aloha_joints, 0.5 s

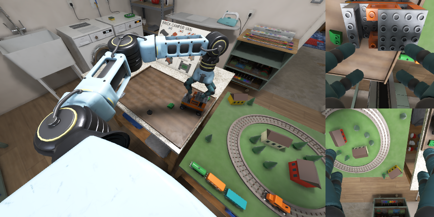R joints 132 6 -121 29 -48 115 111, 546 -167 1301, 0 0 -100, 0 100 0, 112, tips 19 -66 131, 19 66 131, -19 66 131, -19 -66 131. L joints 97 36 -93 83 -79 96 -29, 512 165 1022, -12 -2 -99, 23 -97 -1, 60, tips 19 38 121, 19 -38 122, -19 -30 114, -19 30 114. Torso joints 715. Base. Head 40 53. Camera 113 47 1407, 46 39 -80, 64 -76 0
[1.688, 0.628, -1.616, 1.452, -1.376, 1.669, -0.512, 0.54, 0.019, 0.038, 0.121, 0.019, -0.038, 0.122, -0.019, -0.030, 0.114, -0.019, 0.030, 0.114, 2.304, 0.104, -2.112, 0.501, -0.840, 2.011, 1.931, 1.00, 0.019, -0.066, 0.131, 0.019, 0.066, 0.131, -0.019, 0.066, 0.131, -0.019, -0.066, 0.131, 0.715, 0.000, 0.000, 0.000, 0.700, 0.919]

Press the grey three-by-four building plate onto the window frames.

[1.736, 1.138, -1.632, 1.764, -1.373, 1.749, -0.690, 0.48, 0.019, 0.035, 0.118, 0.019, -0.035, 0.117, -0.019, -0.035, 0.117, -0.019, 0.035, 0.117, 2.303, 0.107, -2.112, 0.509, -0.840, 2.006, 1.934, 1.00, 0.019, -0.066, 0.131, 0.019, 0.066, 0.131, -0.019, 0.066, 0.131, -0.019, -0.066, 0.131, 0.716, 0.000, 0.000, 0.000, 0.700, 0.918]
